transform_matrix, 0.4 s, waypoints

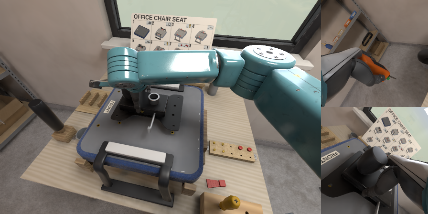R 510 4 288, 0 -1 -100, 94 -34 0, 77, tips 16 2 125, 24 95 126, 6 95 125. L 583 599 299, -2 5 -100, -67 -74 -2, 35, tips 22 -21 124, 23 -72 126, 7 -69 125. Base. Camera 153 -10 645, 66 -9 -75, -14 -99 0
right matrix: 0.344 0.939 -0.004 0.510 0.939 -0.344 -0.009 0.004 -0.010 0.000 -1.000 0.288; gripper: 0.077; thumb: 0.016 0.002 0.125; index: 0.024 0.095 0.126; middle: 0.006 0.095 0.125
left matrix: 0.740 -0.672 -0.021 0.583 -0.670 -0.740 0.049 0.599 -0.048 -0.022 -0.999 0.299; gripper: 0.035; thumb: 0.022 -0.021 0.124; index: 0.023 -0.072 0.126; middle: 0.007 -0.069 0.125
base: 0.000 0.000 0.000

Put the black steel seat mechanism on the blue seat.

right matrix: 0.349 0.937 -0.006 0.510 0.937 -0.349 -0.006 0.005 -0.008 -0.004 -1.000 0.281; gripper: 0.062; thumb: 0.018 0.049 0.116; index: 0.023 0.070 0.125; middle: 0.006 0.071 0.121
left matrix: 0.740 -0.672 -0.019 0.582 -0.671 -0.740 0.049 0.598 -0.047 -0.023 -0.999 0.301; gripper: 0.020; thumb: 0.023 -0.063 0.106; index: 0.021 -0.047 0.118; middle: 0.006 -0.051 0.117
